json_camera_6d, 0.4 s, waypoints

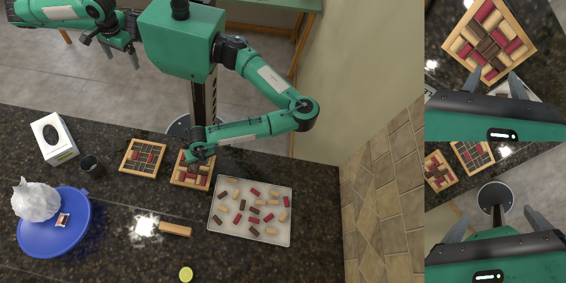R -328 -297 877, 0 50 87, -89 -40 22, 110. L -54 97 1031, -2 51 86, 91 -35 23, 53. Base. Camera 1049, 0 -50 -87
{"right": {"position": [-0.328, -0.297, 0.877], "rotation": [-0.454, 0.773, -0.444, -0.891, -0.396, 0.222], "gripper": 0.110}, "left": {"position": [-0.054, 0.097, 1.031], "rotation": [-0.414, -0.786, 0.460, 0.910, -0.345, 0.229], "gripper": 0.053}, "base": [0.000, 0.000, 0.000]}

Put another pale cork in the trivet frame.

{"right": {"position": [-0.328, -0.297, 0.877], "rotation": [-0.453, 0.773, -0.444, -0.891, -0.396, 0.221], "gripper": 0.110}, "left": {"position": [0.062, 0.135, 1.032], "rotation": [0.039, -0.860, 0.509, 0.999, 0.041, -0.008], "gripper": 0.053}, "base": [0.000, 0.000, 0.000]}
